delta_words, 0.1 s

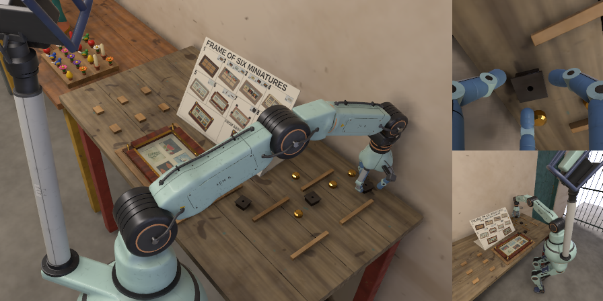R 447 1045 963, 0 100 1, -96 0 30, 56, tips 0 -36 147, 31 18 147, -32 18 147. Base. Camera 1075, 1 69 72, 100 -1 0

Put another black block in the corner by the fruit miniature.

R right 0 ccw 1t500500500i500500500m500500500 B500500500
